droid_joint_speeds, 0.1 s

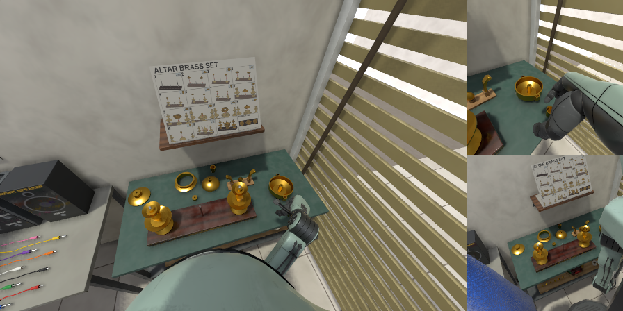R joints 58 -4 127 17 -83 17, 407 -321 177, 37 20 -91, 47 -88 -1, 35, tips 19 19 149, 19 94 150, 8 52 89, -13 49 80. Torso joints 721. Base. Head -12 46. Camera 108 -17 902, 67 -15 -72, -21 -98 0

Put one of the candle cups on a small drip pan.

[0.23, 0.07, -0.47, -0.10, 0.39, -0.10, 0.69, 0.000, 0.000, 0.000, 0.000, 0.000, 0.000, 0.000, 0.000, 0.000, 0.000, 0.000, 0.000, 0.000, 0.000, 0.000, 0.00, 0.00, 0.00]
